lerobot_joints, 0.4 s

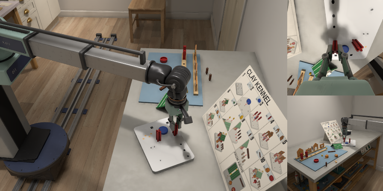R joints 20 91 256 242 0 -91 43, 950 -327 74, 0 0 -100, -89 -46 0, 15. Torso joints 615. Camera 936 -1012 826, -12 74 -66, 99 12 -4
{"j1.pos": 20.0, "j2.pos": 91.0, "j3.pos": 255.9, "j4.pos": 241.6, "j5.pos": 0.0, "j6.pos": -91.0, "j7.pos": 42.6, "grip.pos": 16, "t1.pos": 614.7}

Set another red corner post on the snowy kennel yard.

{"j1.pos": 20.0, "j2.pos": 90.7, "j3.pos": 255.8, "j4.pos": 241.5, "j5.pos": 0.0, "j6.pos": -90.6, "j7.pos": 42.6, "grip.pos": 10, "t1.pos": 614.7}
